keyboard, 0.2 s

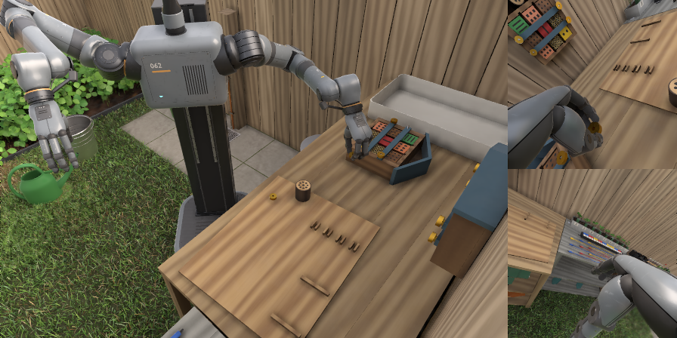R -518 593 728, 1 100 0, 37 0 -93, 96, tips 17 -13 122, 29 106 123, 6 107 125, -18 107 121. L 291 811 925, -2 100 0, -40 -1 91, 17, tips 17 -29 123, 25 -63 125, 6 -63 124, -14 -42 56. Base. Camera 946, -4 68 73, 100 5 0

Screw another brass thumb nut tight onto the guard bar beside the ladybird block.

L> d25 w27 q8 x15
